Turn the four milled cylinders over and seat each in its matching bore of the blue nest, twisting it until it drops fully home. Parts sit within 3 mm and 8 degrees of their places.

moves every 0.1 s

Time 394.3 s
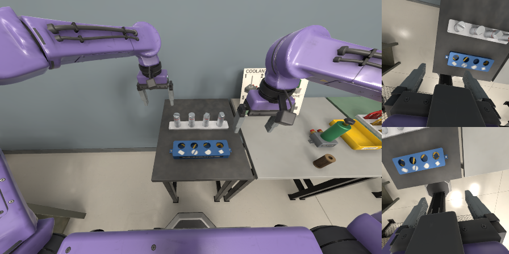C551 R551584311500600500600500502094e619539263 L470590350500600500600500502094e431522278

hold
B503500495
B511500482
B518500471
B517500471
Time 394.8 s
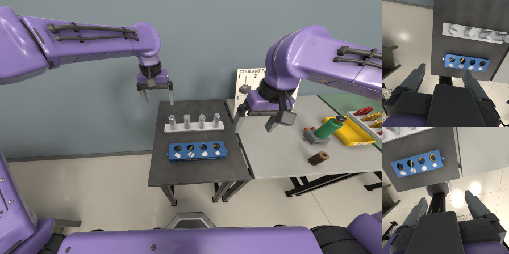C551 R551584311500600500600500502094e619539264 L471590351500600500600500502094e430522277

B509500483
hold
hold
hold
L499500500
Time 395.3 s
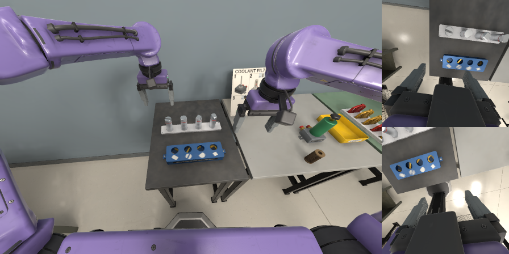C550 R551583311500600500600500502094e619539264 L471590351500600500600500502094e431522279

hold
hold
hold
hold
hold
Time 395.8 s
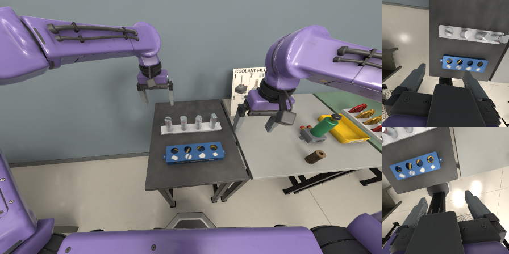C551 R551584311500600500600500502094e619539263 L470590351500600500600500502094e431522278

hold
hold
R498503505502498504466 L505508506500502500472
R495505507505495509500 L510516511500505500500
R492508511508492513500 L516527518500507500500
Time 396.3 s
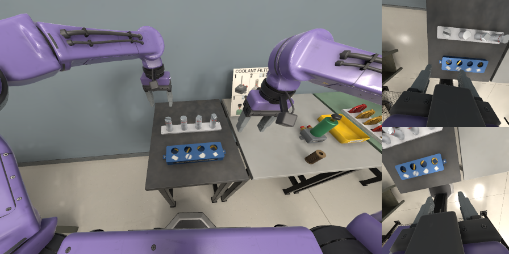C551 R550585313493600504600507506060e621541263 L473594353500600500600500498066e432523280

R492510515509491515500 L521533524500508500500
R492511517509491516500 L524537527500509500500
R491510517509491516500 L524538528500509500500
R490509515509490516500 L523539527501509500500
R490508514510490516500 L522539526501509500500
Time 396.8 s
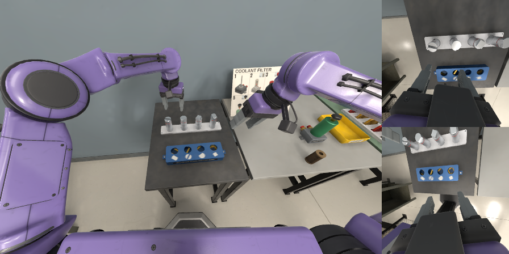C551 R545590320466593515592529524060e627553261 L483612365499600499599500484066e443537293

R490508513510490516500 L520541524501509499500
R491508513509491517500 L519542522501509499500
R491507512509491517500 L516540518501508500500
R491507512509490517500 L512535515501506500500
R491506511510490516500 L508526510501504500500
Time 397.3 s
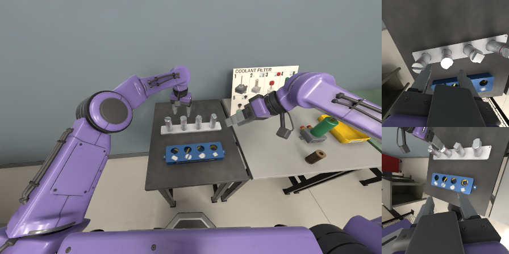C551 R541593326440578520576547544060e632564257 L491630374500600499596500472066e453556301

R492505510509491515500 L505518506
R495502506506495510500 L502509503
R498501502503498505500
hold
L500500500
